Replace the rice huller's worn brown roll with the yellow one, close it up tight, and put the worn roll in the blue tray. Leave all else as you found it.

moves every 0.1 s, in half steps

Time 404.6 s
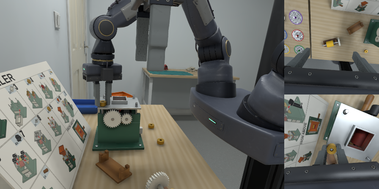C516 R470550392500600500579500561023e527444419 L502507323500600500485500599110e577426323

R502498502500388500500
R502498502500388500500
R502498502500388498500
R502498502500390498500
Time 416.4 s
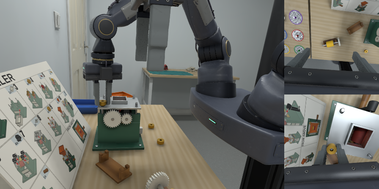C516 R470549392500600500583500555024e528444419 L502507323500600500485500599110e577426323

R502498502500388500500
R502498502500386500500
R502498502500386498500
R502498502500388498500
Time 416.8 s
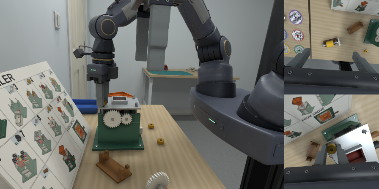C516 R470549392500600500525500597024e523444427 L502507323500600500485500599110e577426323

R502498502500388500500
R502498502500386500500
R502498502500388500500
R502498502500388500500
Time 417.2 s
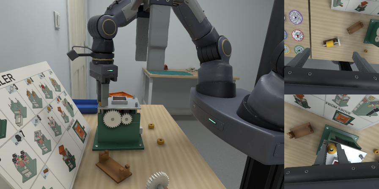C516 R470549392500600500437500577024e519445434 L502507323500600500485500599110e577426323

R502498502500388500500
R502498502500390500500
R502498502500386500500
R502498502500388500500
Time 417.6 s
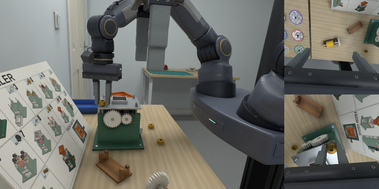C516 R470549392501600500400501506024e515448441 L502507323500600500485500599110e577426323

R502498502500386500500
R502498502500386502500
R502498502500386502500
R502498502500386500500
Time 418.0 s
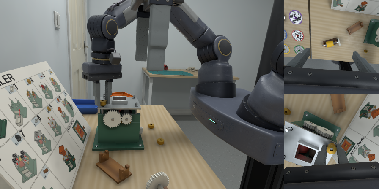C516 R470549392500600500429500430024e511451446 L502507323500600500485500599110e577426323

R502498502500386500500
R502498502500386500500
R502498502500386500500
R502498502500396500500
